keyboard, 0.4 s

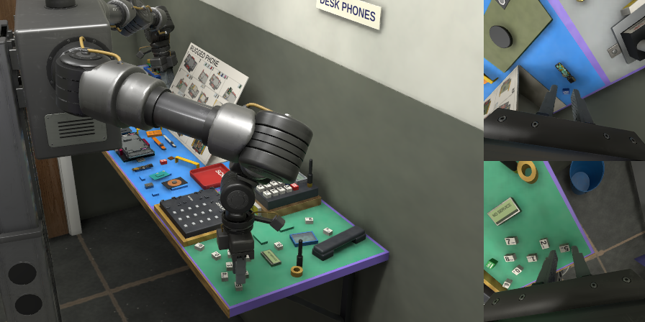R -10 840 1104, 1 100 0, 19 0 -98, 28. L -270 795 2175, 19 98 -9, 41 0 91, 28. Base. Camera 881, 0 45 89, 100 0 0

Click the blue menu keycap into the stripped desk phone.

L> d36 f29 w6 k1 q17 l3
